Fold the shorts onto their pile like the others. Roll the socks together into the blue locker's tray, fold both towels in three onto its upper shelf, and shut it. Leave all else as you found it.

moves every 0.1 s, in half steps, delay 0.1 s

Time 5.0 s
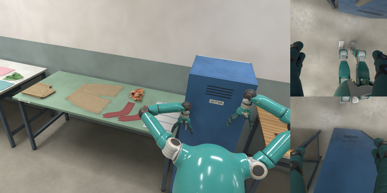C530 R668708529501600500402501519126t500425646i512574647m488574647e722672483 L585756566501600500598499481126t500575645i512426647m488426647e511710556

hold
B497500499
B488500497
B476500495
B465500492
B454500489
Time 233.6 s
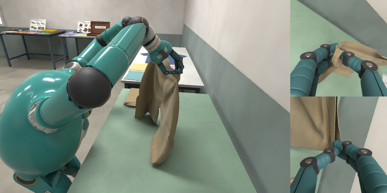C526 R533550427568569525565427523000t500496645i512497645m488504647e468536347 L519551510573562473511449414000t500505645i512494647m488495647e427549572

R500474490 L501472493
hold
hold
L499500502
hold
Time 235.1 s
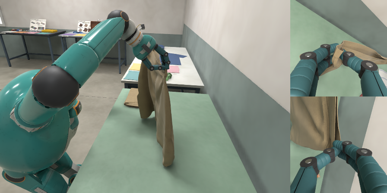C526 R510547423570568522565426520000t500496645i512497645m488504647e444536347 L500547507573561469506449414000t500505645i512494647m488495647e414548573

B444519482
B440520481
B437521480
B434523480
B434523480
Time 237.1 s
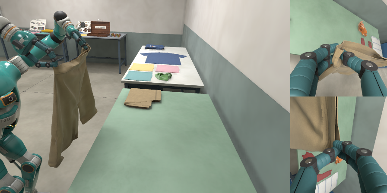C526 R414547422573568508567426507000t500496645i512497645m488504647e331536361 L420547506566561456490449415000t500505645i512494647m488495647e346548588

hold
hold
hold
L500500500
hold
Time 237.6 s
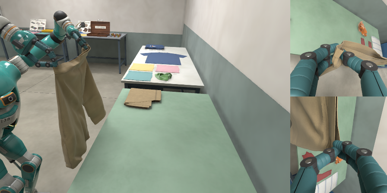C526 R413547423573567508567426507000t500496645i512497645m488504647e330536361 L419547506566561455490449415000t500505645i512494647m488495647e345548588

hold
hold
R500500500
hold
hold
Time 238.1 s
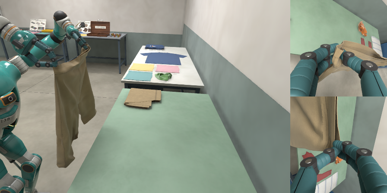C526 R413547423573567508567426507000t500496645i512497645m488504647e330536361 L419547506566561455490449415000t500505645i512494647m488495647e345548588

hold
hold
hold
hold
hold
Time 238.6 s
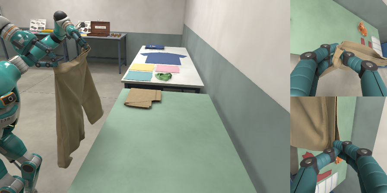C526 R413547423573567508567426507000t500496645i512497645m488504647e330536361 L419547506566561455490449415000t500505645i512494647m488495647e345548588

hold
hold
hold
hold
hold
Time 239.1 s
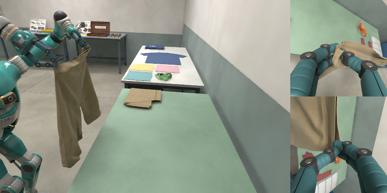C526 R413547423573567508567426507000t500496645i512497645m488504647e330536361 L419547506566561455490449415000t500505645i512494647m488495647e345548588

hold
hold
hold
hold
R498522499499500502500 L499522502502500501500
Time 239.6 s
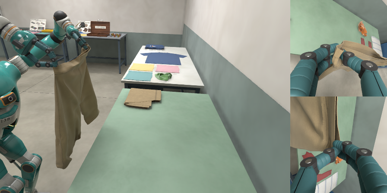C526 R413548423573567508567426507000t500496645i512497645m488504647e330536361 L419548506566561456490449415000t500505645i512494647m488495647e345548588

R498546499499500504500 L499546502502500504500
R500558500 L499558502502500504500
R500556500500500503500 L499556502503500502500
R498554499499500504500 L497554500503500502500
R497556500499500504500 L497554500502500504500
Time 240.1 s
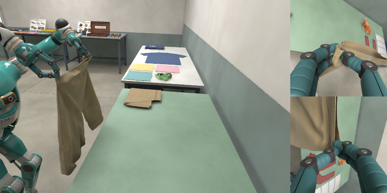C526 R413561423571570508570429508000t500496645i512497645m488504647e331541358 L419561506564564457491451414000t500505645i512494647m488495647e345552591

R498556499499502504500 L499556502502500504500
R500556500499500504500e501510493 L499556502502500504500
R500554500499500504500e499508494 L499554502
R498554499499500504500 L498554503503500502500e494508508
R498556499499500504500 L498556503505500504500
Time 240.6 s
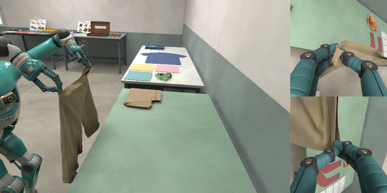C526 R413577423568573507572432508000t500496645i512497645m488504647e332544356 L418577507562566458493452413000t500505645i512494647m488495647e344556594

R498554499499500504500 L497552500502500504500
R498556499 L499556502502500504500
R500554500499500504500 L499554502503500502500
R499554502499500504500 L499554502503500502500
R498556499499502504500 L499556502502500504500
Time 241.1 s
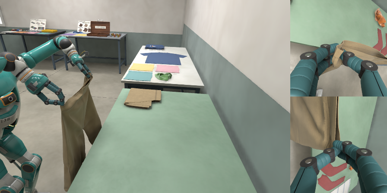C526 R412592423565575507575434508000t500496645i512497645m488504647e334548355 L418592507560569460494454412000t500505645i512494647m488495647e344560595

R498556499 L499556502502500504500
R500554500499500504500e508510499 L497554500502500504500
R498554499e509508502 L499554502503500502500
R498556499499500504500 L499556502503500502500
R498558499499500504500 L499556502503500502500
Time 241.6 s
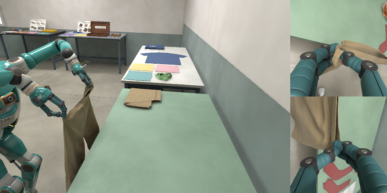C526 R411607423563578507577437508000t500496645i512497645m488504647e337552355 L418607507558572461495455411000t500505645i512494647m488495647e346564595

R501556498499500504500 L500554503502500504500
R507554498 L506554502502500504500e511512496
R511552499498500503500 L512552502503500502500e516508490
R515552497499500504500 L516550500503500502500e520514488
R517548498 L516550500502500504500
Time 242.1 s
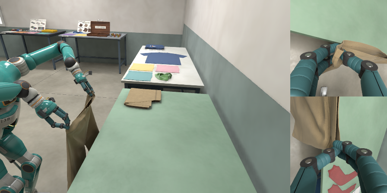C526 R414624423559580507580440508000t500496645i512497645m488504647e342557356 L420624507555574462497457410000t500505645i512494647m488495647e350567594

R515552497498500503500 L514552501502500504500
R515550497498500503500 L514550501503500502500
R515550497499502504500 L516550500503500502500
R518546497e518516509 L520546501
R534534496e520512513 L531534499
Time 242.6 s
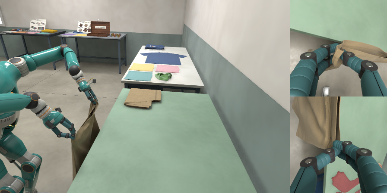C526 R418637423557582506582443508000t500496645i512497645m488504647e347563359 L424637506553576463497458409000t500505645i512494647m488495647e355573591

R548518495e522510515 L547518499
R556512494e521510519 L555512498
R556510494e521512519 L558510498
R556510494e521512519 L557510499502498501500
R556506494e521508522 L555508498
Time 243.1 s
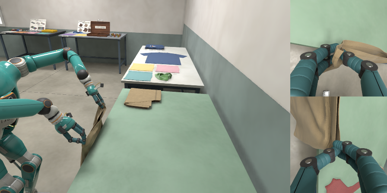C526 R433640422557582506582443508000t500496645i512497645m488504647e353567364 L439640505553577464498459409000t500505645i512494647m488495647e362577585

R556508494e521512522 L557510497500500500500
R556510494e523516523 L555512498
R559508493e521514525 L558508498
R553508494e520516523 L552508498
R535502495e512504517 L534502499
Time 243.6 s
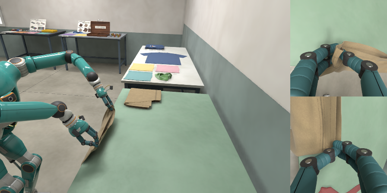C526 R446643421557582506582443508000t500496645i512497645m488504647e359570371 L452643504553577464498458409000t500505645i512494647m488495647e368580577

R511502496500500500500e503500505
L503496502
hold
hold
hold
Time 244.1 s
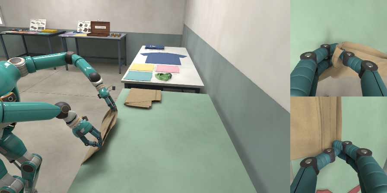C526 R447644421557582506582443508000t500496645i512497645m488504647e360571371 L453644504553577464498458409000t500505645i512494647m488495647e369581576

hold
hold
hold
hold
hold
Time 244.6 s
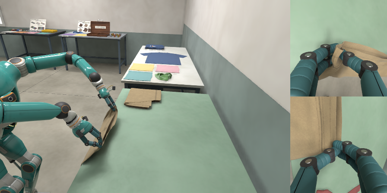C526 R447644421557582506582443508000t500496645i512497645m488504647e360571371 L453644504553577464498458409000t500505645i512494647m488495647e369581576

hold
hold
hold
hold
hold
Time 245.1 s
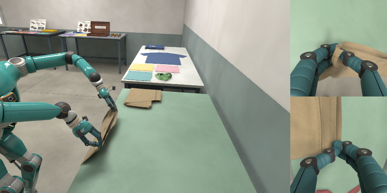C526 R447644421557582506582443508000t500496645i512497645m488504647e360571371 L453644504553577464498458409000t500505645i512494647m488495647e369581576

hold
hold
hold
hold
hold
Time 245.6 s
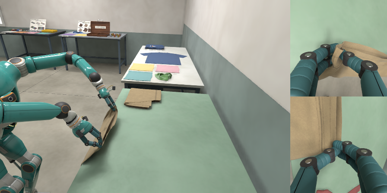C526 R447644421557582506582443508000t500496645i512497645m488504647e360571371 L453644504553577464498458409000t500505645i512494647m488495647e369581576

hold
hold
hold
hold
hold
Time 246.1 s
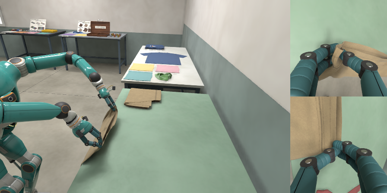C526 R447644421557582506582443508000t500496645i512497645m488504647e360571371 L453644504553577464498458409000t500505645i512494647m488495647e369581576

hold
hold
hold
hold
hold
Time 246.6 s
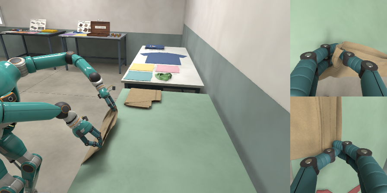C526 R447644421557582506582443508000t500496645i512497645m488504647e360571371 L453644504553577464498458409000t500505645i512494647m488495647e369581576

hold
hold
hold
hold
hold
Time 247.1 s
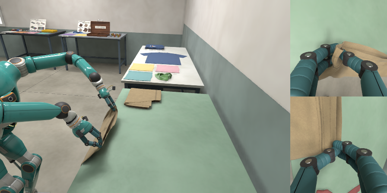C526 R447644421557582506582443508000t500496645i512497645m488504647e360571371 L453644504553577464498458409000t500505645i512494647m488495647e369581576

hold
hold
hold
hold
hold
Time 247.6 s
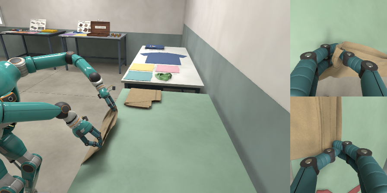C526 R447644421557582506582443508000t500496645i512497645m488504647e360571371 L453644504553577464498458409000t500505645i512494647m488495647e369581576

hold
hold
hold
hold
hold
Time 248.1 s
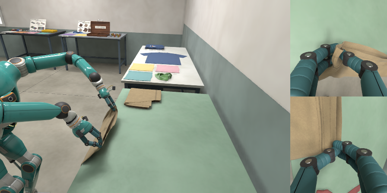C526 R447644421557582506582443508000t500496645i512497645m488504647e360571371 L453644504553577464498458409000t500505645i512494647m488495647e369581576

hold
hold
hold
hold
hold
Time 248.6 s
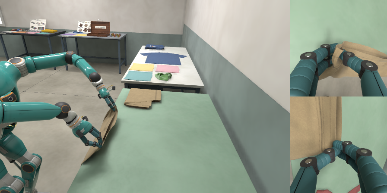C526 R447644421557582506582443508000t500496645i512497645m488504647e360571371 L453644504553577464498458409000t500505645i512494647m488495647e369581576

hold
hold
hold
hold
B504500500
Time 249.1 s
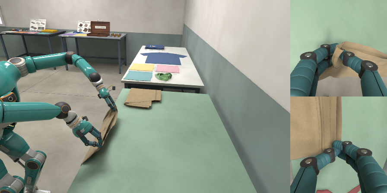C526 R447644421557582506582443508000t500496645i512497645m488504647e360571371 L453644504553577464498458409000t500505645i512494647m488495647e369581576

B511500500
B521499500
B530499500
B539499500
B546499500
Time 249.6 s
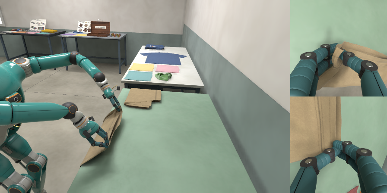C526 R460643419557582506582443508000t500496645i512497645m488504647e373571370 L466643503553576464498458409000t500505645i512494647m488495647e382581575

B552499500
B558499500
B563499500
B566498500
B568498500
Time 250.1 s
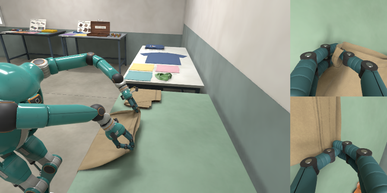C526 R496644416557582506582443508000t500496645i512497645m488504647e405571367 L502644500553577464498458409000t500505645i512494647m488495647e414581572

R502498497 B569498500
B568499500
B566499499
B564499499
B559498500
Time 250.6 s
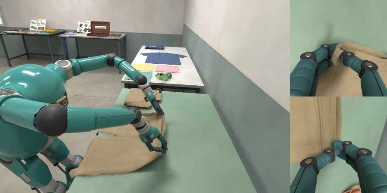C526 R532644412557582506582443508000t500496645i512497645m488504647e441571364 L538644496553577464498458409000t500505645i512494647m488495647e450581568

B553499500
B547499500
B539499500
B531499500
B522500500
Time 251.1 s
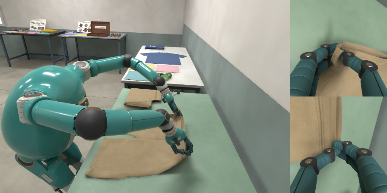C526 R553644410557582506582443508000t500496645i512497645m488504647e465571361 L559644494553577464498458409000t500505645i512494647m488495647e474581566

B513500500
hold
hold
R497498500500500500500 L497498500500500500500 B500500500
hold
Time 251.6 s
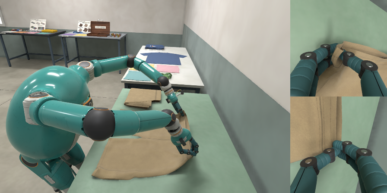C526 R555643410557582506582443508000t500496645i512497645m488504647e468571361 L561643494553576463498458409000t500505645i512494647m488495647e477581565

hold
hold
hold
hold
hold
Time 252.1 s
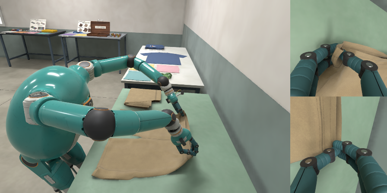C526 R556644410557582506582443508000t500496645i512497645m488504647e469571361 L562644494553577463498458409000t500505645i512494647m488495647e478581565

R507512498499502504500 L504508501502502501500
R514522498499504507500 L506516502503506502500
R516528500499504507500 L506520502505508504500
R516526500499504507500 L506520502506506502500
R515526497498504509500 L506520502504506501500
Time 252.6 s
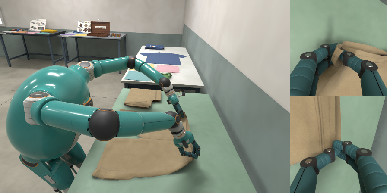C526 R559649410552585505585448506000t500496645i512497645m488504647e472574365 L563647494550579464494461408000t500505645i512494647m488495647e479583563

R517528498498504509500 L507522503503506502500
R516528500499504507500 L507520503505506504500
R516528500499504507500 L507520503506508502500
R515526497499504507500 L507520503504508501500
R515524497499504507500 L506520502503506502500
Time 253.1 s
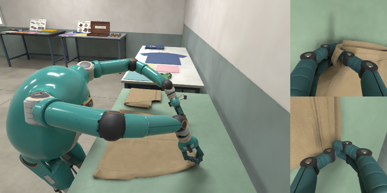C526 R563657410545589502589455502000t500496645i512497645m488504647e476580372 L565654494545581463488465407000t500505645i512494647m488495647e481587561

R510516497499504504500 L503512502
R504506498
hold
R500500497
Rt500527481
Rt500518488i500490493m500485491
Rt500498497i500509499m500503497
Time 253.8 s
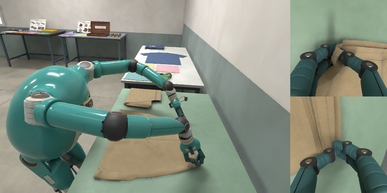C526 R564659410544590501590456501000t500496645i512497645m488504647e477582374 L565655494544582463488465407000t500505645i512494647m488495647e481588560

Rt500483500i500522501m500516499
Rt500481501m500518500
Rt500480502i500516502m500517501
Rt500492501i500508501m500507501
Rt500499500m500501500
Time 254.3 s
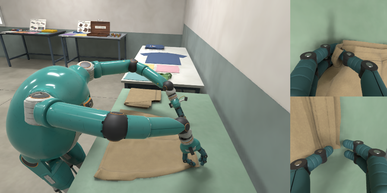C526 R564659410544590501590456501027t500476645i512519647m488522646e477582374 L566655495545582464488465407000t500505645i512494647m488495647e481588560

Rt500502500
Rm500499500
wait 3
R507496495499500494500t500491500i500509500m500509500
R514492488500500490500t500486500i500515500m500514500
R517490485500500487500
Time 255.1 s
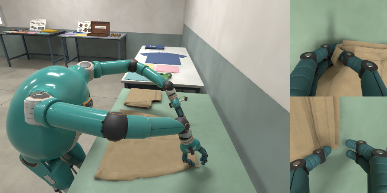C526 R566658409547588501588453501040t500471645i512528647m488528647e476582373 L566655495545582463488465407000t500505645i512494647m488495647e481588560

R517490485500500487500
R517490485500500487500
R514488486499500489500
R498474486501504493500
R484458488500506497500
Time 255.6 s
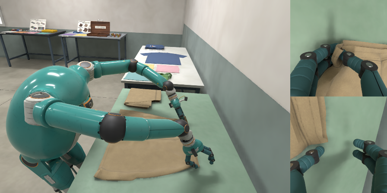C526 R569654405556583501583444501055t500464645i512536647m488535646e475580370 L566655495545582463488465407000t500505645i512494647m488495647e481588560

R476450486500508500500
R474452487500508500500
R476450488500508500500
R473450492502508501500
R463456504509514502500e479462481
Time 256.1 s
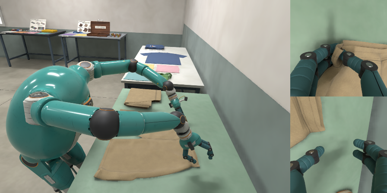C526 R562640402556583497582444494055t500464645i512536647m488535646e470571363 L566655495545582463488465407000t500505645i512494647m488495647e481588560

R455462518516522502500
R449462526517526504500
R448464527519526505500
R448464527520526503500
R448462527520526503500
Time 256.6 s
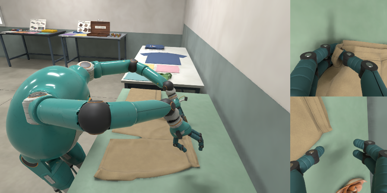C526 R549630408554584498579449467055t500464645i512536647m488535646e465563359 L566655495545582463488465407000t500505645i512494647m488495647e481588560

R448462527520526503500
R448464527520526503500
R449466526519526502500
R449462526519526502500
R448464527519524505500
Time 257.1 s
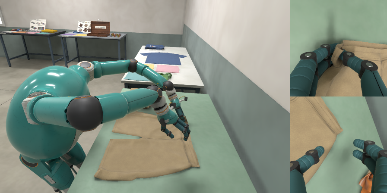C526 R534619415552585501568459439055t500464645i512536647m488535646e460557355 L566655495545582463488465407000t500505645i512494647m488495647e481588560

R448464527519524505500e484474498
R448464527520526503500
R448462527519526502500
R448462527519526502500
R449462526520526503500
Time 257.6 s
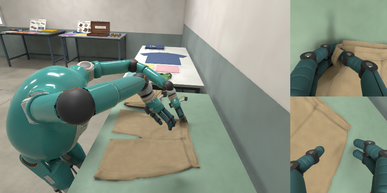C526 R520609422550586504552474419055t500464645i512536647m488535646e455551354 L565655495545582463488465407000t500505645i512494647m488495647e481588560

R448464527520526503500
R449464528520526503500
R448464527519526505500e486474504
R448462527519524505500e485472506
R449462526519524502500
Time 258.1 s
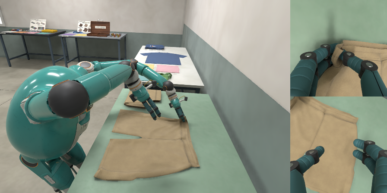C526 R506599429549587508530492405055t500464645i512536647m488535646e451545354 L566655495545582463488465407000t500505645i512494647m488495647e481587560

R451468523519524502500
R470480515512516502500
R489492507
hold
hold
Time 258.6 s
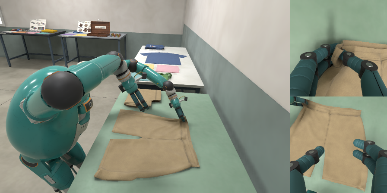C526 R499594433550586510519500402055t500464645i512536647m488535646e450542355 L565655495545582463488465407000t500505645i512494647m488495647e481588560

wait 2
B500501499
L502500501
L502500501501498498500 B499502498
L502500501 B498503497
L500500503 B498504496
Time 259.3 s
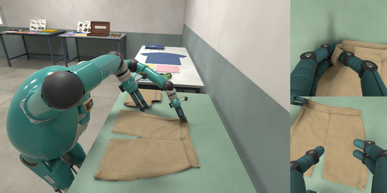C526 R499594433550586509518500402055t500464645i512536647m488535646e449542356 L566655494545582464488465407000t500505645i512494647m488495647e482587560

B498504496
L502500504500498500500 B498504495
B498505495
L500500503500498500500 B498506494
L502500504500496500500 B498506494
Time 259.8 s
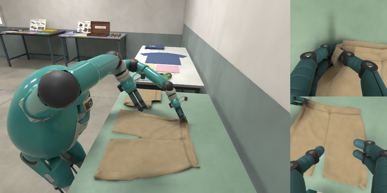C526 R497594433550586509517500401055t500464645i512536647m488535646e446542357 L566655494545582464488466407000t500505645i512494647m488495647e482587561

L503500505 B497506493
L502500504500498500500 B497507493
L502500504502496501500 B496508492
L502500507500496500500 B496508491
L502500504500496500500 B496509491
